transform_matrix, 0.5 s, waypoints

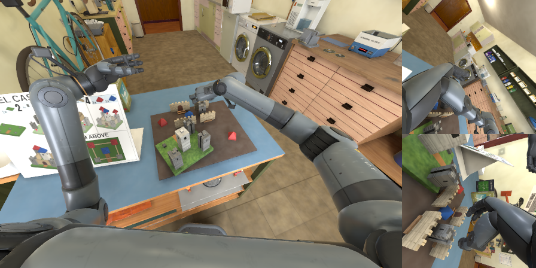R 706 35 150, 64 17 -74, -24 97 2, 57, tips 17 10 123, 27 84 124, 6 84 124, -13 40 66. L 549 240 394, 27 -96 3, -95 -26 15, 96, tips 17 13 122, 29 -106 123, 6 -107 125, -18 -107 121. Base. Head 3 52. Camera 126 5 591, 62 4 -78, 6 -100 0
right matrix: -0.725 -0.242 0.645 0.706 -0.169 0.970 0.174 0.035 -0.667 0.017 -0.744 0.150; gripper: 0.057; thumb: 0.017 0.010 0.123; index: 0.027 0.084 0.124; middle: 0.006 0.084 0.124; ring: -0.013 0.040 0.066
left matrix: 0.134 -0.953 0.272 0.549 0.069 -0.264 -0.962 0.240 0.989 0.147 0.031 0.394; gripper: 0.096; thumb: 0.017 0.013 0.122; index: 0.029 -0.106 0.123; middle: 0.006 -0.107 0.125; ring: -0.018 -0.107 0.121
base: 0.000 0.000 0.000
head: 0.058 0.900

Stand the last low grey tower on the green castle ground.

right matrix: -0.757 -0.131 0.640 0.731 -0.097 0.991 0.088 0.033 -0.646 0.005 -0.764 0.103; gripper: 0.058; middle: 0.006 0.085 0.124; ring: -0.013 0.041 0.066
left matrix: 0.133 -0.953 0.271 0.548 0.069 -0.264 -0.962 0.240 0.989 0.147 0.031 0.394
